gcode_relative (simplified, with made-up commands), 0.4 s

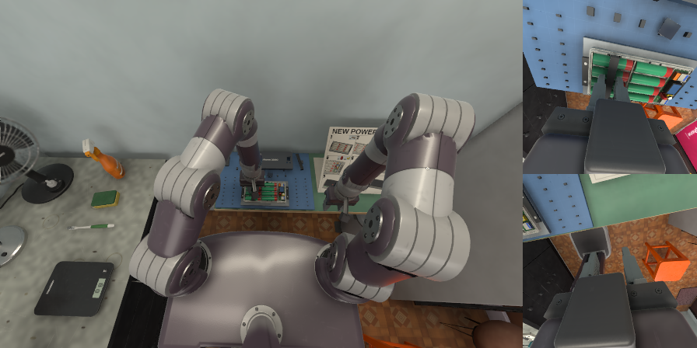R 295 -256 1001, 0 0 -100, 0 -100 0, 44. L 391 47 933, 0 0 -100, 1 -100 0, 19. Base. Camera 9 1 1723, 50 2 -86, 3 -100 0

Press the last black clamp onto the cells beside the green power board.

T2 G91 G1 X0.4 Y0.5 Z5.9
